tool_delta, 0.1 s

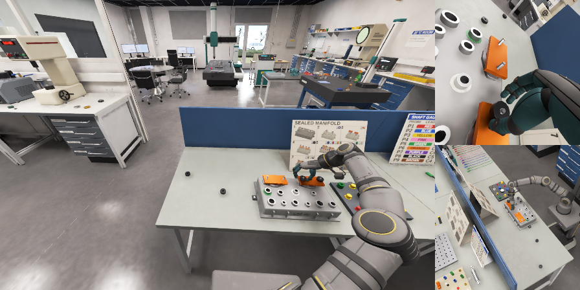R 405 537 472, 0 100 0, -85 0 53, 36, tips 12 14 105, 20 62 105, 5 62 105. Base. Camera 638, 0 59 81, 100 0 0

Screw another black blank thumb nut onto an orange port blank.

R520506500500500500494t501505499i500500500m500499500 B500500500
